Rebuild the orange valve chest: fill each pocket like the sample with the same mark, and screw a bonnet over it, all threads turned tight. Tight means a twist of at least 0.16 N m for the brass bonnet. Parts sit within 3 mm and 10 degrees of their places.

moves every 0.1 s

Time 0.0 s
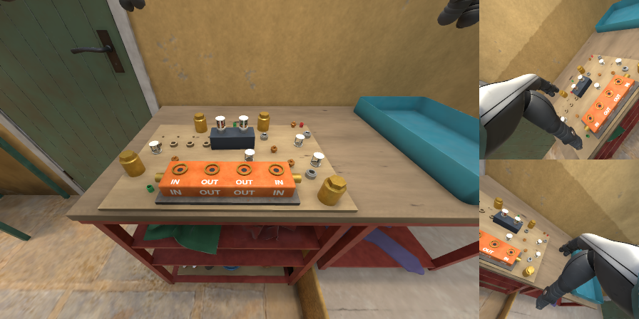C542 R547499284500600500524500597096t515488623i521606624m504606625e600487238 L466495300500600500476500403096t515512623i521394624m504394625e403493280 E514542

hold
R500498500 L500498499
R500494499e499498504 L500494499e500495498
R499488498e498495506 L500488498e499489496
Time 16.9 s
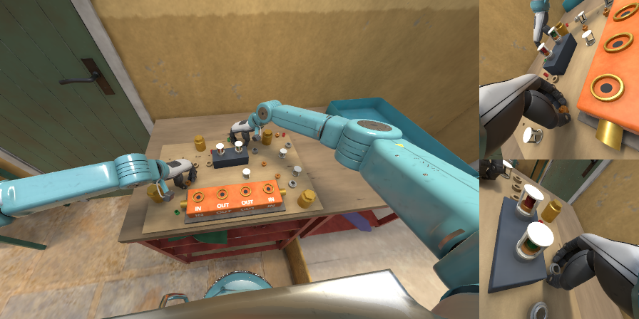C552 R501627373500600500415500553027t516526625i524567625m506568625e566561308 L454626323500600500455500411018t516470625i524437626m507437625e383560263 E492551

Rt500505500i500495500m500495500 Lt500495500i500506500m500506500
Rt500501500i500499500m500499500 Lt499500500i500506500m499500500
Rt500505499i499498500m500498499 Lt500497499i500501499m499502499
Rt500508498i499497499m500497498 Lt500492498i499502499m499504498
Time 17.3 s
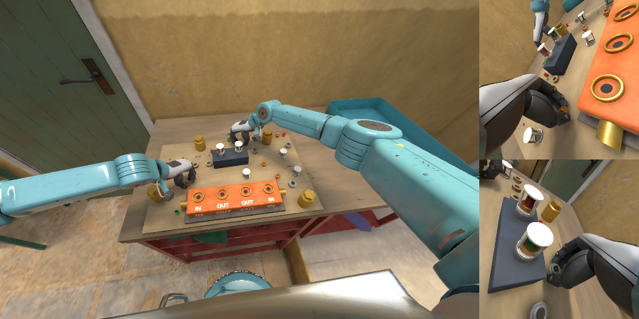C552 R501627373500600500415500553023t516527625i524565626m506565626e566561308 L454626323500600500455500411015t515470625i524442626m506439626e383560263 E492551

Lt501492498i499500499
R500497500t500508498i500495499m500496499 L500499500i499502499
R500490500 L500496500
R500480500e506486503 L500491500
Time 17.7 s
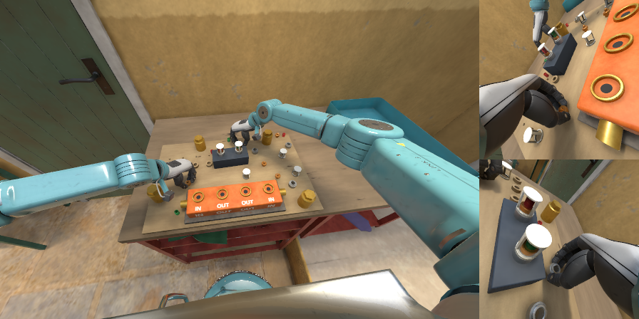C552 R501625373500600500415500553022t515528625i524564626m506565626e567560308 L454625323499600500455500411013t516468625i524441625m506439626e383560263 E492551

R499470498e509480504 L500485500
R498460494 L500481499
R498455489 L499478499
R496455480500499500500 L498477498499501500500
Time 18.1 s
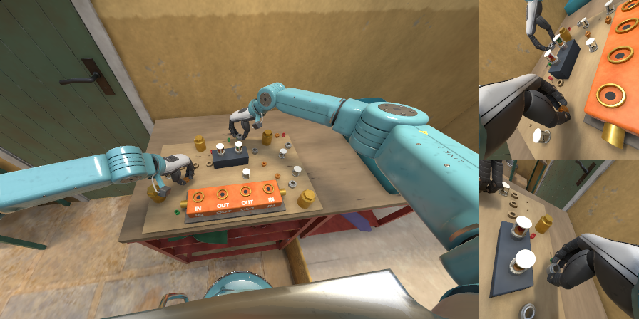C552 R501610370500600500415500553022t515528625i524564626m506565626e573552309 L454618323500600500455500411013t516468625i524441625m506439626e382557263 E492551

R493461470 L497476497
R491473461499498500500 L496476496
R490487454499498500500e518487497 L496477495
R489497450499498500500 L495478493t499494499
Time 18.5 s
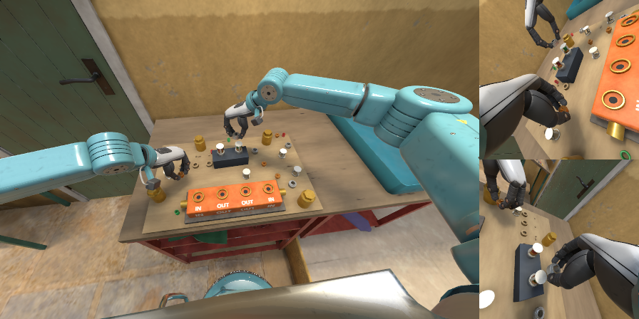C552 R497598355500600500414500551022t515528625i524564626m506565626e581544309 L452608321500600500454499411013t516468625i524441625m506439626e379552261 E492551

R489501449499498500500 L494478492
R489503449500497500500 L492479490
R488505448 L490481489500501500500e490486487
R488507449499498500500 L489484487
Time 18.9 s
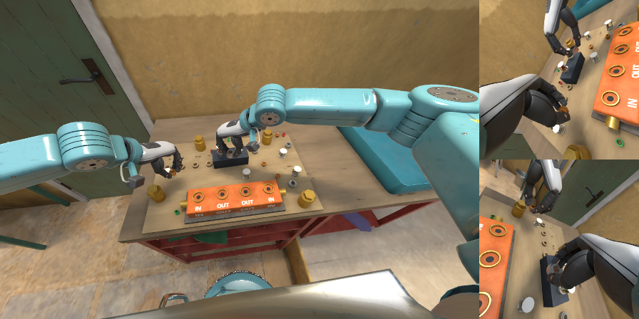C552 R492599333500600501413500549022t515528625i524564626m506565626e585544307 L449599317500600500454500411013t515468625i524441625m506439626e376547257 E492551

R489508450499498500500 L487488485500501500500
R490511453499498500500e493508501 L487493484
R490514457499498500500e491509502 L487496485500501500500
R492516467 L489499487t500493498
